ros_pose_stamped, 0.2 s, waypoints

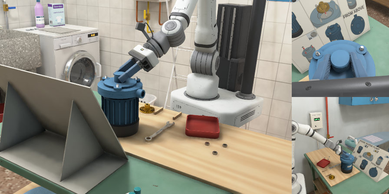R 606 56 200, 77 -29 -57, -35 -94 0, 38. Base. Camera 1234 792 493, -67 -66 -35, -71 71 3
pose: {position: {x: 0.6055, y: 0.0560, z: 0.1999}, orientation: {x: 0.872, y: -0.155, z: 0.456, w: 0.083}}
gripper: {position: 0.0376}
base: {forward: 0.0000, left: 0.0000, turn_left: 0.000}

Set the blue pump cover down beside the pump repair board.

pose: {position: {x: 0.6056, y: 0.0560, z: 0.2037}, orientation: {x: 0.872, y: -0.155, z: 0.456, w: 0.082}}
gripper: {position: 0.0277}
